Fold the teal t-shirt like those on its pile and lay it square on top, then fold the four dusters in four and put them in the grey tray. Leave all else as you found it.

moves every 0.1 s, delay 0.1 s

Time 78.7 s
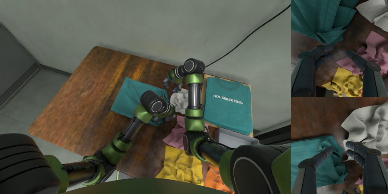C560 R540672366500600500591500458030t500476645i512523647m488523646e555650279 L523672314500600500600500508030t500524646i512477647m488477647e453655256 E500560

R500488499 L499487499
hold
L500497499
hold
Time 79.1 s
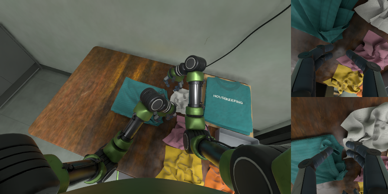C560 R540669366500600500591500458030t500476645i512523647m488523646e555650280 L523669314500600500600500508030t500524646i512477647m488477647e454655257 E500560

hold
hold
R492500502t500498500i500502500m500502500 L493500502t500502500i500498500m500498500
R484500505 L485501505
R474501509500501499500 L474502509500500499500
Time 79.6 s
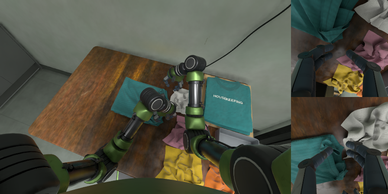C560 R539669366500600500591500458032t500475645i512524647m488524646e555650280 L523669314500600500600500507032t500525646i512476647m488476647e454655257 E500560

R465502511 L465502512500500498500
R457503514499501498500 L457503515500501497500
R450504516499501498500 L451503517
R446503518 L447504519500501498500
